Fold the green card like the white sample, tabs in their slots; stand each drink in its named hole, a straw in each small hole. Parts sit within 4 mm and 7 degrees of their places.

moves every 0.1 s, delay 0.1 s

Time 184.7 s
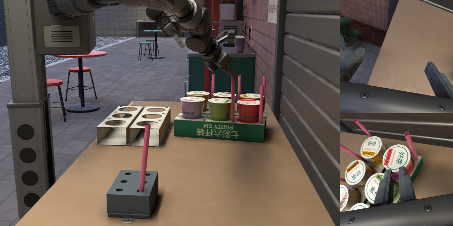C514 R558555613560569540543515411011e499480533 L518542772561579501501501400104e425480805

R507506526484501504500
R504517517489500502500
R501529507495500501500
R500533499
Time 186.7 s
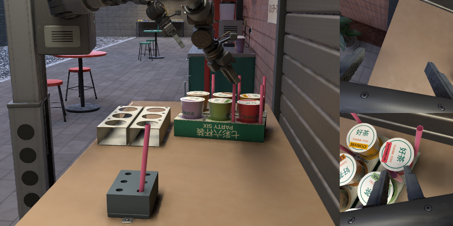C514 R558559616557578525540500408026e503475542 L518542772561579501501500400104e425480805

R472495438500506502500e469494449
R470498436500507502500e463498446
R471497437500507502500e459500448
R470497438500506501500
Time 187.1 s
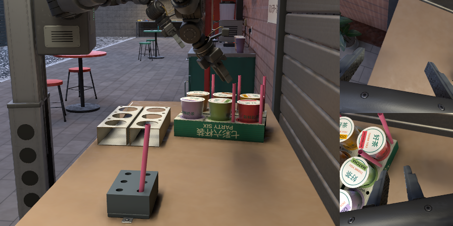C514 R546556592558579520532501405026e488474521 L518542772561579501501501400104e425480805

R470497437499506501500
R470498437499506502500
R471498437500507502500
R471497437500507502500
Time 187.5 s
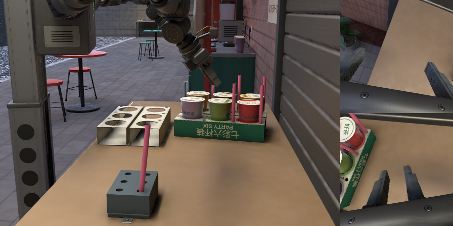C514 R534555567558580515524501403026e465479502 L518542772561579501501500400104e425480805

R470497437499507501500
R470497438499506501500
R470497437500506502500
R471497436500507502500
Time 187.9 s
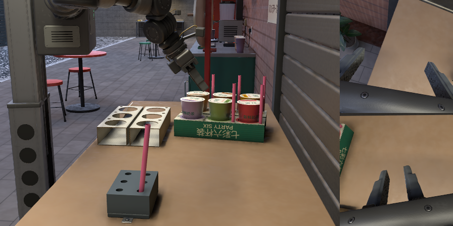C514 R523554545558581510516501401026e444486492 L518542772561579501501500400104e425480805

R471497437500507502500
R471497437499507501500
R471497438499507501500
R470497437499507502500
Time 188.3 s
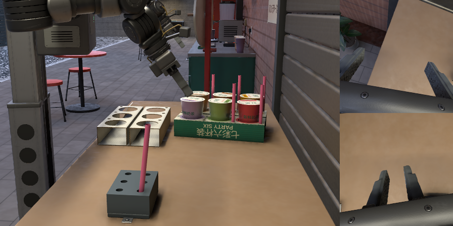C514 R511553520557582505507501400026e418499489 L518542772561579501501500400104e425480805

R471497437500506502500
R471497437500506502500e465499505
R472498439499507501500e472493504
R474500443499507501500e477494504
